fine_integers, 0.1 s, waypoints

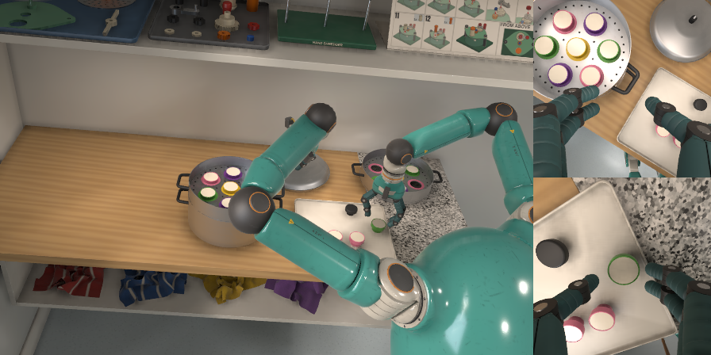R 420 -84 57, 1 -1 -100, -81 -59 0, 53, tips 0 -36 145, 12 34 147, -12 35 146. L 526 199 239, 42 -1 -91, -2 -100 0, 53, tips 0 36 145, 12 -34 146, -12 -34 147. Base. Camera -405 895 1097, 65 -45 -61, -50 -86 10
42032,-8374,5651,27904,-14224,217,5318,0,-3584,14547,1152,3437,14654,-1151,3451,14637,52630,19887,23863,30660,-341,6724,5295,0,3579,14539,1152,-3416,14626,-1151,-3435,14652,0,0,0

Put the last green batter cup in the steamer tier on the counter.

42204,-8471,4839,27873,-14377,141,5276,0,-3571,14553,1152,3415,14660,-1152,3431,14643,52542,19907,23898,30643,-174,6667,5302,0,3560,14543,1152,-3452,14631,-1152,-3472,14657,5,-5,5
